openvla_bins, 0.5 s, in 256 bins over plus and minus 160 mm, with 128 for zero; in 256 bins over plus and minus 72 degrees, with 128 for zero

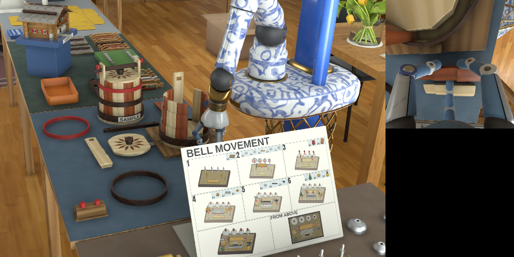R 58 64 1819, -13 87 48, 97 22 -12, 44, tips 0 -28 145, 24 10 144, -31 18 147. Base. Camera 899, 4 -90 -44

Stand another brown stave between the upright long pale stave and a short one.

127 67 123 144 131 191 51 128 128 128 128 129 128 128 128 128 128 128 128
